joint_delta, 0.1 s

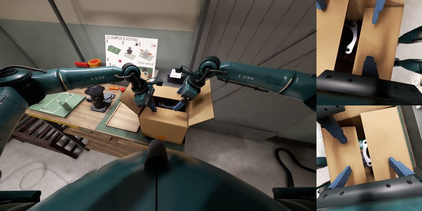R joints 85 45 -90 103 -88 63 -17, 482 -103 212, 13 40 -91, 96 -27 2, 110. L joints 85 29 -95 96 -80 65 -43, 443 16 187, -9 -39 -92, -96 27 -2, 0. Torso joints 502. Base. Head -1 48. Camera 108 -1 588, 67 -1 -75, -1 -100 0

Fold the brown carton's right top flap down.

R487499494504495492502500 L499500499502497498501501 B500500500
